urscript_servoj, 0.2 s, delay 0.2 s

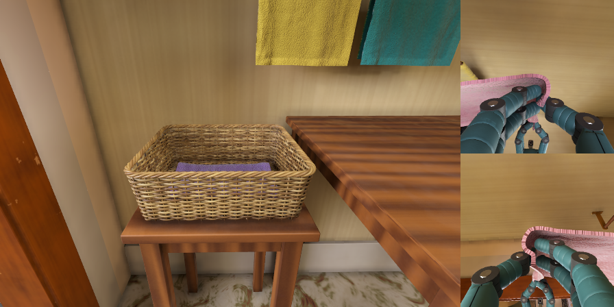R joints 121 41 -10 88 -125 77 19, 586 -41 1463, 77 64 -1, 0 -1 -100, 0, tips 0 -7 145, 12 5 147, -12 5 147. L joints 135 81 -52 89 -83 46 17, 579 155 1468, 77 -63 0, 0 1 100, 0, tips 0 7 145, 12 -3 148, -12 -3 147. Torso joints 395. Base. Head 0 24. Camera 190 0 955, 91 0 -41, 0 -100 0
servoj([2.1122, 0.7174, -0.1687, 1.5287, -2.1814, 1.3469, 0.3310]) # right
rq_move(255) # right
set_thumb([0.000, -0.007, 0.145]) # right
set_index([0.012, 0.005, 0.147]) # right
set_middle([-0.012, 0.005, 0.147]) # right
servoj([2.3607, 1.4050, -0.9117, 1.5516, -1.4517, 0.8064, 0.3035]) # left
rq_move(255) # left
set_thumb([0.000, 0.007, 0.145]) # left
set_index([0.012, -0.003, 0.148]) # left
set_middle([-0.012, -0.003, 0.147]) # left
set_torso([0.395])
set_base([0.000, 0.000, 0.0000])
set_head([0.0016, 0.4190])

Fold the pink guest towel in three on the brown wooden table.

servoj([2.0333, 0.7490, -0.1480, 1.6307, -2.1447, 1.4105, 0.3992]) # right
set_thumb([0.000, 0.019, 0.130]) # right
set_index([0.012, -0.017, 0.136]) # right
set_middle([-0.012, -0.014, 0.137]) # right
servoj([2.3483, 1.4489, -0.9619, 1.6635, -1.4659, 0.7975, 0.4226]) # left
set_thumb([0.000, -0.019, 0.130]) # left
set_index([0.012, 0.020, 0.135]) # left
set_middle([-0.012, 0.016, 0.136]) # left
